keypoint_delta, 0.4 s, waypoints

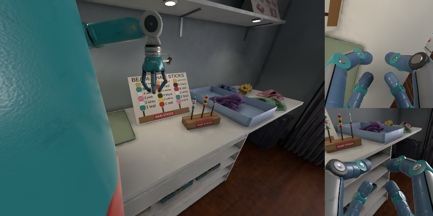R 223 261 14, 44 0 90, 64 70 -31, 30, tips 0 -22 123, 22 0 123, 0 21 123, -22 0 123. L -33 144 435, 0 100 1, 100 0 -2, 26, tips 0 20 123, 20 0 123, 0 -19 123, -19 0 123. Base. Head 58 28. Camera 408, 0 47 88, 100 0 0

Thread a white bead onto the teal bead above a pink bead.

R499500500504502498497496501t500500500i500500500m500500500r500500500 L410459510494501506504500496t500500500i500500499m500500500r501500500 B500500500
